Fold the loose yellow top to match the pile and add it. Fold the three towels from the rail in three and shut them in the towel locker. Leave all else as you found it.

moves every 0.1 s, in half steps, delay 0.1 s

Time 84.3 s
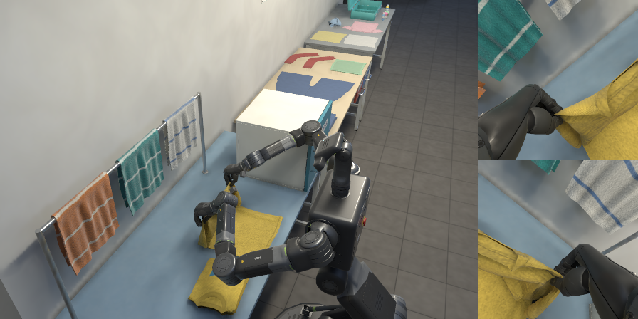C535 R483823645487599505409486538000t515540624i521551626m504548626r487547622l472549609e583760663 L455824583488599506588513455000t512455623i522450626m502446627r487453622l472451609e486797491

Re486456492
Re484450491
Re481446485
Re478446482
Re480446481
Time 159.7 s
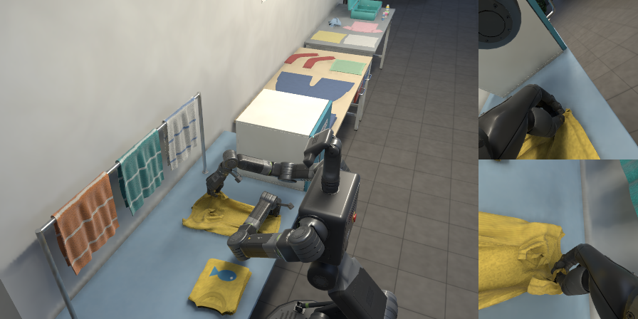C535 R467832639506594534415522453000t512554618i522557626m504561628r487550622l472551609e555806646 L540857626501600506469506405000t516454622i521441626m503447624r487450622l472448609e498809529

R477518487504502498500 L500478489518498492500
R480520484506504500500 L500482486520498494500
R485520478507504501500 L498486484520498494500
R489520473509502503500 L497492483518498495500
R492522468509502503500 L497492483517498494500
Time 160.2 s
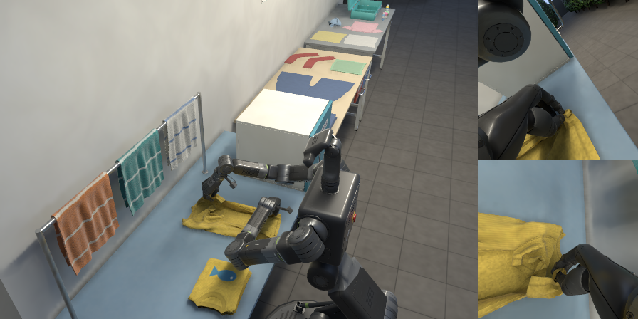C535 R462837636507592539414525457000t512554618i522557626m504561628r487550622l472551609e551807641 L540853624507597522472523407000t516454622i521441626m503447624r487450621l472449609e495814519

R490520466509502503500 L497494480517498494500
R490522466509502503500 L495496479518498495500
R491522469509502503500 L496498477518498495500
R493524472507504504500 L497500480518500495500
R496524475506504505500 L498504482517500494500
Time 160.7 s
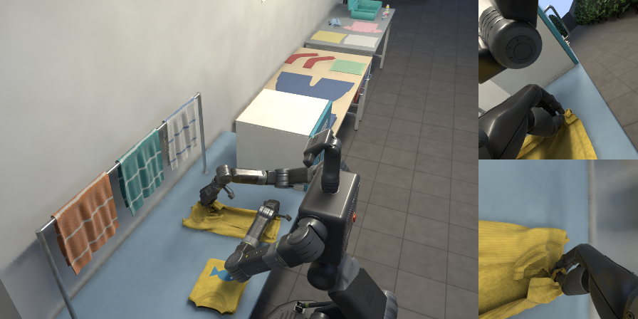C535 R459842629506589545412526460000t512554618i522558626m504561628r487550622l472551609e549810637 L539852620510593536474538411000t516454622i521441626m503447624r487450621l472449609e496820508

R498522476504504504500 L498506484515500495500
R501520479503502503500 L500508486514500497500
R501516484504502501500 L498506487511500497500
R501512490 L497504492507500498500
hold
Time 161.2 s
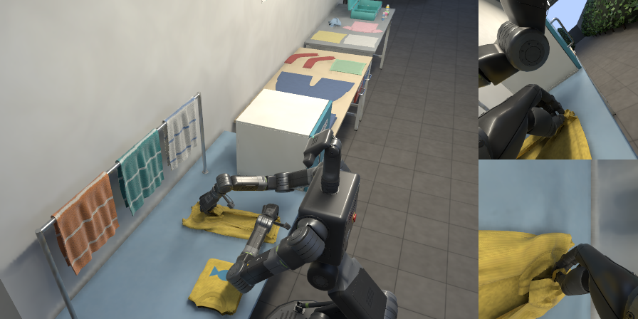C535 R459847625505588548411525463000t512554618i522558626m504561628r487550622l472551609e550813634 L538854617513588546476548416000t516454622i521441626m503447624r487450621l472449609e497823502

R501500496 L501500499
hold
hold
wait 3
L503498500
hold
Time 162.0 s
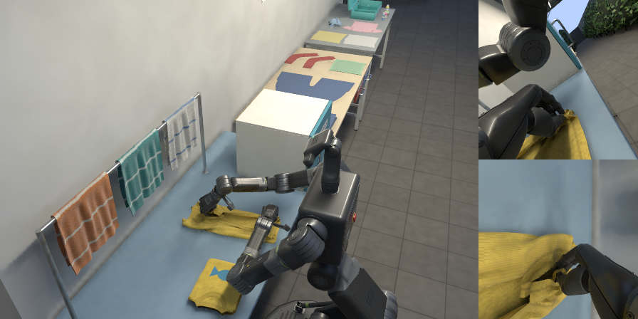C535 R459848624505587548411526463000t512554618i522558626m504561628r487550622l472551609e549813634 L538854617514587547476549416000t516454622i521441626m503447624r487450621l472449609e497823501

hold
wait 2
R500504497 L501502496
R498510496 L500506494
R500516494 L498508493
R500514494 L498506493
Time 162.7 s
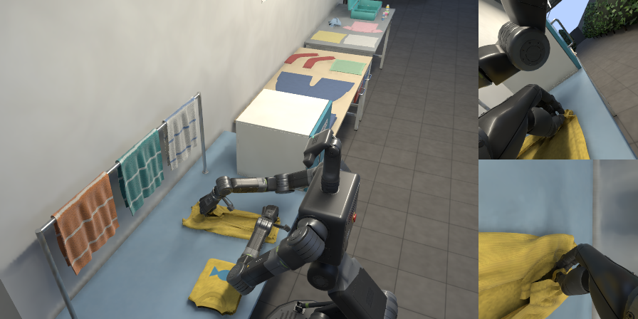C535 R459850624505587548411526463000t512554618i522558626m504561628r487550622l472551609e549813633 L538855617514587547476549416000t516454622i521441626m503447624r487450621l472449609e498823501

R500508494
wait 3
R501498499
Rt507523486i497475488m501482491r500500499l500501500 Lt504469481i499527488m502507496r500499500l500499500
Rt505506496i498487494m500491494r500506500l499507501 Lt502485492i499515494m502500499r500494501l499494500
Rt503484504i498502498m500501496r500514500l499514501 Lt499508501i500500498m501491501r501492500l500488500
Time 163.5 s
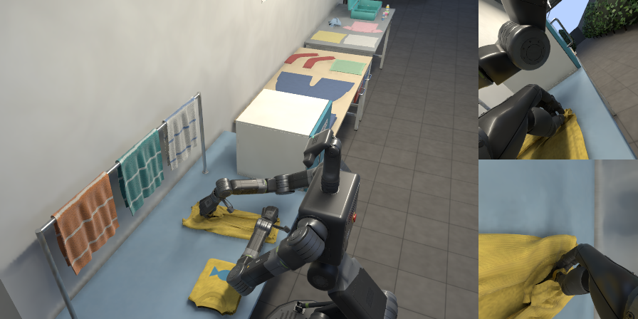C535 R458852623505587548411526463000t512554618i522558626m504561628r487550622l472551609e550814633 L538856616514587547476549416000t516454622i520441626m503447624r487449622l472448609e498823500

Rt503474506i498508499m500505497r501510499l500516500 Lt498518503i501494499m500488502r501489500l500486500
Rt504471507i498510499m501505498r501509499l501510499 Lt498520503i501493499m500489501r500491499l501492500
Rt502482504i500508501r500506500l501505499 Lt499514502r500492500l501494500
Rt500495501i500502500 Li500498500m500499500
Ll500498500
